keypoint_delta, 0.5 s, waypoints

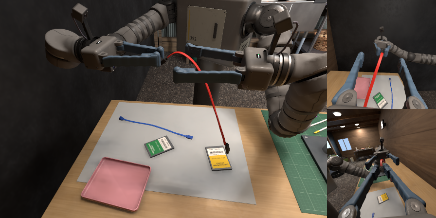R -23 173 387, 96 0 -27, -27 0 -96, 13. L 41 178 367, -96 0 28, 28 0 96, 109. Camera 573, -3 65 76, 100 4 0

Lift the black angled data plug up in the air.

R499500499497500487504500512 L476500506481500434519500566
